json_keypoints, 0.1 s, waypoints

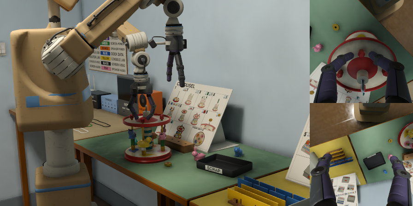R 389 -128 1160, 0 0 -100, 0 100 0, 126, tips 0 -74 146, 0 74 147. L 346 207 972, 0 0 -100, -88 47 0, 32, tips 0 24 146, 0 -24 146. Base. Camera -28 -1507 1356, 24 95 -18, 97 -25 -3
{"right": {"points": [389.5, -128.2, 1279.7, 389.3, -201.5, 1159.8, 389.3, -55.4, 1159.6], "thumb": [0.0, -74.4, 146.1], "index": [0.0, 73.7, 146.7]}, "left": {"points": [346.6, 206.2, 1091.5, 323.4, 218.9, 971.6, 369.1, 194.4, 971.4], "thumb": [0.0, 24.2, 146.0], "index": [0.0, -24.3, 146.5]}, "base": [0.0, 0.0, 0.000]}

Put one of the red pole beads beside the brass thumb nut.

{"right": {"points": [389.3, -128.9, 1279.7, 389.1, -202.1, 1159.8, 389.2, -56.0, 1159.7]}, "left": {"points": [346.1, 206.7, 1083.1, 325.3, 218.0, 963.1, 367.3, 195.9, 963.1], "thumb": [0.0, 23.2, 146.0], "index": [0.0, -23.3, 146.5]}, "base": [0.5, -0.3, 0.000]}
